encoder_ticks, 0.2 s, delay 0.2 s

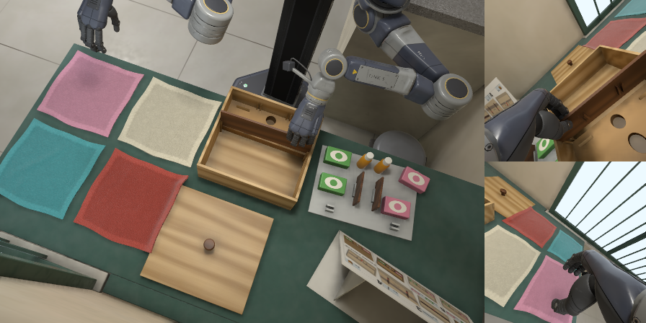R joints -7 105 75 98 -69 -102 -87, 439 -432 243, 0 0 -100, 100 0 0, 62, tips 15 8 125, 21 85 125, 4 86 125, -12 86 122, -28 89 109. L joints 49 89 -86 126 53 -84 74, 438 140 136, 6 2 -100, -100 4 -6, 0, tips 16 -40 125, 21 -56 126, 4 -54 125, -13 -53 122, -28 -52 109. Torso joints 513. Base. Camera 949 132 1130, -35 -9 -93, -40 91 7
1966,3239,2904,3167,1262,883,1062,62,15,8,125,21,85,125,4,86,125,-12,86,122,-28,89,109,2609,3062,1073,3479,2646,1093,2895,0,16,-40,125,21,-56,126,4,-54,125,-13,-53,122,-28,-52,109,513,0,0,2048

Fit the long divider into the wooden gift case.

1966,3239,2904,3167,1262,883,1062,63,15,8,125,21,85,126,4,86,125,-12,86,122,-28,90,109,2617,3050,1065,3478,2636,1101,2898,0,20,-78,104,19,-34,115,5,-45,120,-12,-47,119,-27,-51,108,513,0,0,2048
